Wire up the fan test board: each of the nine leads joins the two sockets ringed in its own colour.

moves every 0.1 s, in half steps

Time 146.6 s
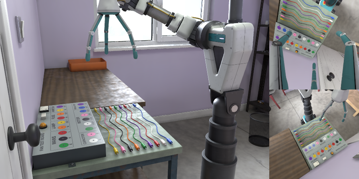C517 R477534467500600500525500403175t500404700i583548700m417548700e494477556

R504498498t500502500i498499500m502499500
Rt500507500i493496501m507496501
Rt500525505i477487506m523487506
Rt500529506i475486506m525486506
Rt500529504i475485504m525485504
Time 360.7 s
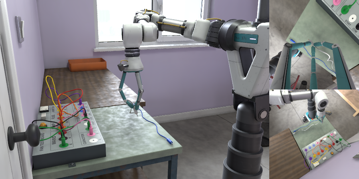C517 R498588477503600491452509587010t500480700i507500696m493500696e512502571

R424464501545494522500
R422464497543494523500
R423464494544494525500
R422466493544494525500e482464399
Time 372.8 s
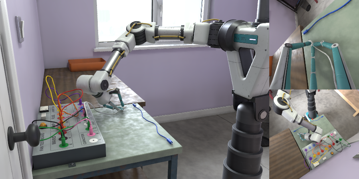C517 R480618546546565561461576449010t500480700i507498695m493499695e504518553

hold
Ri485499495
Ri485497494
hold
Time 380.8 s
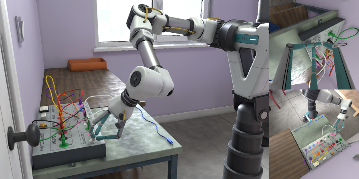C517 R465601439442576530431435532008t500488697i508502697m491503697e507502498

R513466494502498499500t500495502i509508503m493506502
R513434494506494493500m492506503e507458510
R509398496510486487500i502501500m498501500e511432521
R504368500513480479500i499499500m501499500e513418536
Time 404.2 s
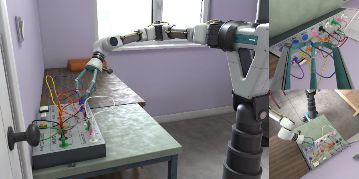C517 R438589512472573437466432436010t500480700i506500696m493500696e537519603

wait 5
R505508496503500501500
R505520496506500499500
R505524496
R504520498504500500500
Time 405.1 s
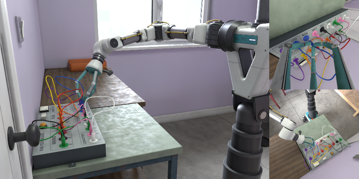C517 R438592512472574439466433434010t500480700i506500696m493500696e536519602

R504516498
R504514500
R504514500
R504514500
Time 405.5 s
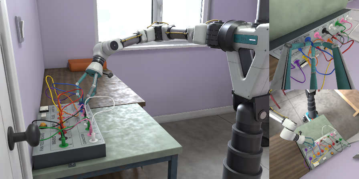C517 R438595512472575440466434434010t500480700i506500696m493500696e536520602

R504514500
R505516502
R505520502
R506524504
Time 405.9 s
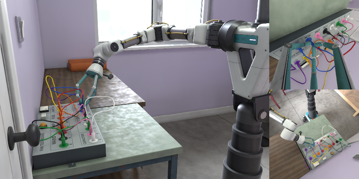C517 R438597512472574439466433434010t500480700i507503696m494502696e536520602

R509526505
R509526505
R510528507
R510532507
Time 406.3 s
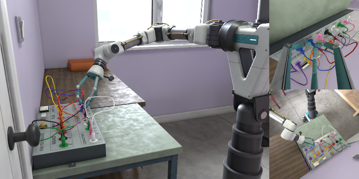C517 R439599513471574439467433434013t500480700i508505696m494507696e536521602

R510536509e500502500
R510538509
R510536507
hold
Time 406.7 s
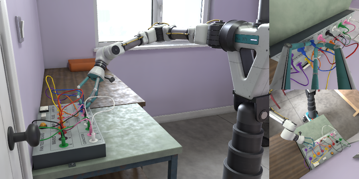C517 R439600513471573438467432435018t500480700i508510697m494512696e536521603

hold
hold
hold
R506510499t500499500i512501503m489500503
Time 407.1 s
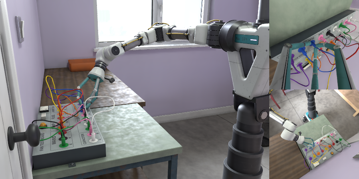C517 R439601514471573438467432435018t500480700i507510697m493511697e536521603

R504496498t500498500i515501504m486501504
R503492497i517501504m484500504
R500482496i506502501m490498502
R505478502i499501499
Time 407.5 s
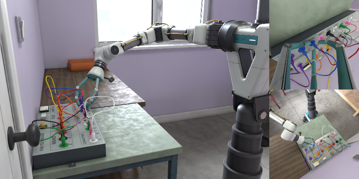C517 R439601514472575439466433434035t500479700i523511700m478511701e536521602

R508468508i496500499
R508434508504500498500m499500500
R505396502507500497500m501500499
R505366498512500497500m503500499
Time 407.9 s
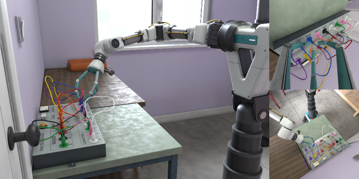C517 R440590515473576441465435432034t500478700i519511699m476510700e538519604

R505356496515500495500m505501499e492460492
R505352496516498493500
R505350496516498493500
R510352498516498493500
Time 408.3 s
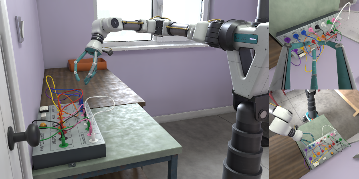C517 R440567515476582448464442427032t500478700i519511699m480511700e536513602

R515352500516500493500e481452476
R531358506519500494500e487448480
R551370512519500494500e500454491
R580398522519500494500e520472511
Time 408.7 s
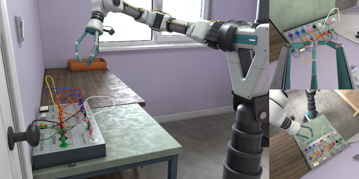C517 R444549516478587455462450422032t500478700i519511699m480511700e534505599

R603430531516500493500e536492528
R609462535e548510540
R597482532
R566494521504498498500
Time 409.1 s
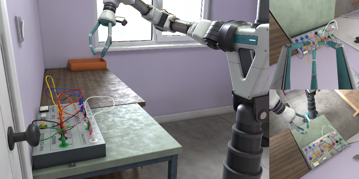C517 R461540523481590461460457419032t500478700i519511699m480511700e541505605

hold
hold
hold
hold
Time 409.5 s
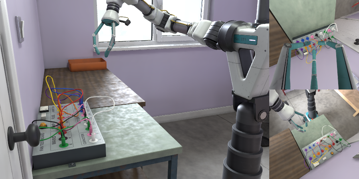C517 R463540523481590462461457418032t500478700i519511699m480511700e543506606

hold
hold
hold
hold
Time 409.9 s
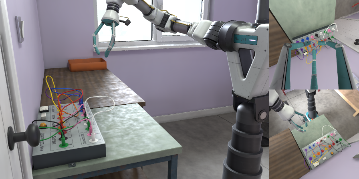C517 R463540523481591462461457418032t500478700i519511699m480511700e543506606

hold
hold
hold
hold
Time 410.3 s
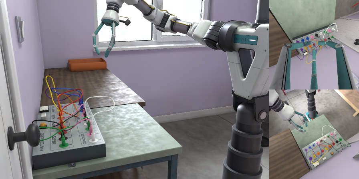C517 R463540523481591462461457418032t500478700i519511699m480511700e543506606

done
